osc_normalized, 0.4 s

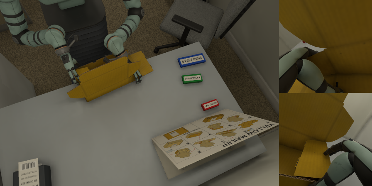R 420 -90 878, 33 29 -90, 93 -27 26, 80, tips 14 -8 102, 17 79 107, 4 91 105. L 509 141 821, 37 -14 -92, -72 -67 -18, 77, tips 14 3 103, 17 -83 105, 3 -90 105. Base. Camera 928 -45 1760, -32 20 -93, 39 92 6

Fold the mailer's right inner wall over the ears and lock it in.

[0.012, 0.003, -0.007, -0.384, 0.150, -0.050, -0.64, 0.000, 0.000, 0.000, -0.003, 0.025, -0.002, 0.000, 0.000, 0.000, 0.000, 0.000, 0.000, 0.000, 0.000, 0.000, -0.90, 0.000, 0.000, 0.000, 0.002, 0.015, 0.007, 0.000, 0.000, 0.000, 0.000, 0.000, 0.000]
